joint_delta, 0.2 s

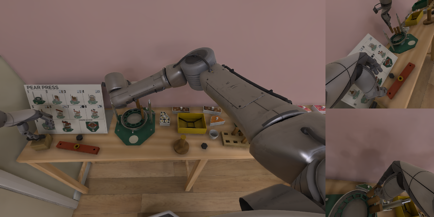R joints 82 19 -98 78 54 -87 128, 733 -27 1031, 4 -6 -100, 72 -69 7, 0, tips 17 38 134, 18 59 135, 7 48 68, -11 47 60. L joints 54 84 -73 108 93 -31 -13, 607 402 1057, 0 0 -100, -72 70 0, 48, tips 13 -18 134, 24 -83 136, 6 -83 135, -11 -84 131. Torso joints 902. Base. Head -15 48. Camera 133 -17 1598, 64 -18 -75, -26 -97 0

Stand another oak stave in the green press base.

R486489484484487518512500t503533485i507467482m500499500r500499500 L500501501500502500498501t500500500i500500500m500500500r500499500 B500500500 E501500
